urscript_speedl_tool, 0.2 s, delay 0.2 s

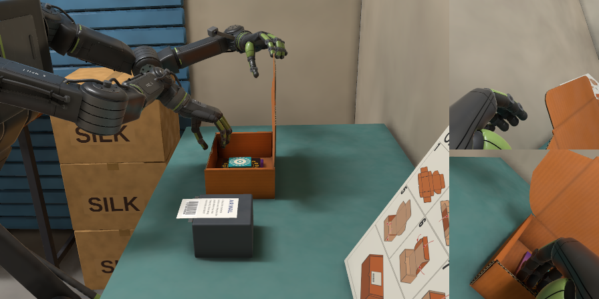R -53 450 1156, 15 99 0, 99 -15 7, 31, tips 15 24 124, 21 70 126, 4 70 125, -12 71 122, -28 73 109. L 98 264 1267, 15 62 -77, -55 70 46, 70, tips 15 -4 125, 21 -89 125, 4 -90 125, -12 -89 121, -27 -92 108. Base. Camera 1297, -2 38 93, 100 5 0

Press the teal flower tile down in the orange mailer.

speedl(in_tool([-0.001, 0.004, 0.004, 0.00, 0.00, 0.00]), a=5) # right
rq_move(172) # right
set_thumb([0.000, 0.000, 0.000]) # right
set_index([0.000, 0.000, 0.000]) # right
set_middle([0.000, 0.000, 0.000]) # right
set_ring([0.000, 0.000, 0.000]) # right
set_little([0.000, 0.000, 0.000]) # right
speedl(in_tool([0.000, -0.010, 0.006, -0.02, 0.05, 0.01]), a=5) # left
rq_move(68) # left
set_thumb([0.000, 0.000, 0.000]) # left
set_index([0.000, 0.000, 0.000]) # left
set_middle([0.000, 0.000, 0.000]) # left
set_ring([0.000, 0.000, 0.000]) # left
set_little([0.000, 0.000, 0.000]) # left
set_base([0.000, 0.000, 0.00])
